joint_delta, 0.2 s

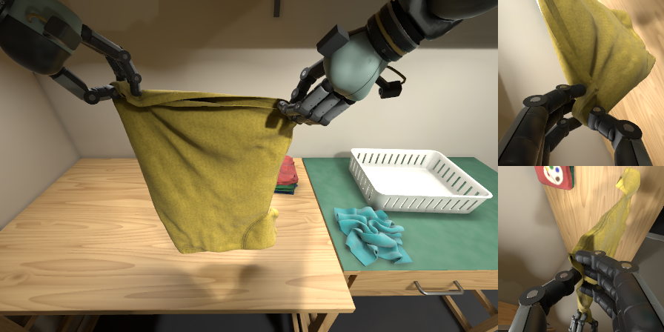R joints 140 47 -93 114 -61 27 -11, 506 -62 485, 43 55 -72, -86 0 -51, 0, tips 0 -6 143, 23 2 144, 0 11 148, -23 3 144. L joints 156 60 -105 111 -74 31 117, 503 227 515, 55 -40 -73, -57 46 -68, 0, tips 0 4 142, 23 -3 144, 0 -12 147, -23 -3 144. Torso joints 661. Base. Head 2 36. Camera 141 4 623, 81 3 -59, 4 -100 0

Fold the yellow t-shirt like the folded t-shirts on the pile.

R525492502499474496499500t500507497i500500500m500490496r500500500 L497499506507495491554500t500495498i500500499m500509497r500500500 E500501
